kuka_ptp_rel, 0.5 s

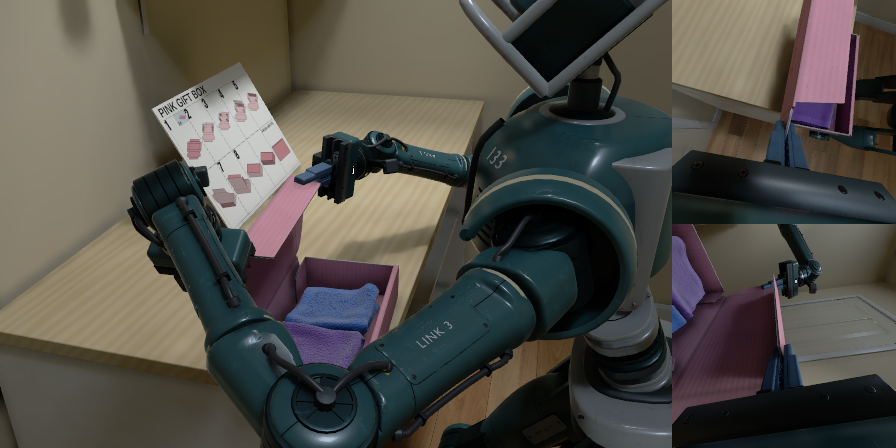R joints 28 48 -30 121 -62 32 -149, 438 -64 1020, 30 95 5, -12 -1 99, 2. L joints 75 65 -58 108 110 -86 -40, 433 223 985, 5 -51 -86, -100 -10 0, 2. Torso joints 317. Base. Camera 42 874 1441, 31 -84 -44, -94 -33 -2

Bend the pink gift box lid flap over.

R: PTP_REL {A1 13.24, A2 7.07, A3 -10.16, A4 1.41, A5 -4.37, A6 -0.92, A7 30.45}
R: GRIP(27.9)
L: GRIP(0.0)
